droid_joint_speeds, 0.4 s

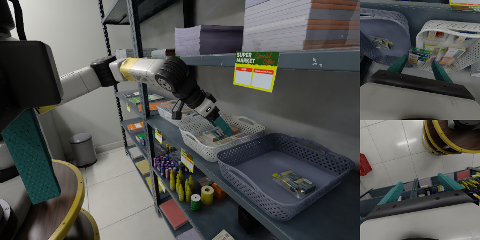R joints 25 -14 -14 120 -11 68 -35, 295 -400 256, 0 0 -100, 0 100 0, 110. L joints 15 71 80 94 -114 74 72, 748 -114 135, 66 -8 -75, 16 99 3, 77. Camera 353 -541 380, 44 83 -35, 87 -49 -5

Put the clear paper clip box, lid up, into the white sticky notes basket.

[0.00, 0.00, 0.00, 0.00, 0.00, 0.00, 0.00, 0.00, 0.12, 0.10, 0.00, -0.16, 0.32, 0.14, -0.04, 0.33]
